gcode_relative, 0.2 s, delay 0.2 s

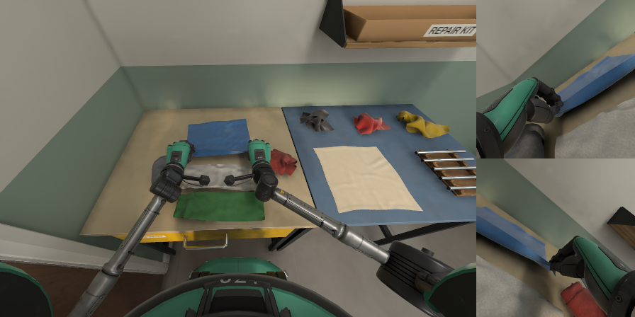R 535 -52 822, 63 4 -77, 77 3 63, 0, tips 14 46 125, 22 53 126, 3 51 125, -13 47 122, -27 49 109. L 530 187 820, 63 2 -78, -78 -2 -63, 0, tips 14 -48 121, 24 -52 125, 4 -56 126, -13 -49 122, -28 -51 109. Base. Head 0 46. Camera 127 0 1302, 61 0 -79, 0 -100 0

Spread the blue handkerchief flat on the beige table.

T1 G91 G1 X-5.2 Y0.0 Z-2.5 A0.0 B-1.1 C0.0 S0.0
T2 G91 G1 X-5.3 Y-0.7 Z-2.7 A-0.1 B-0.8 C-0.1 S0.0
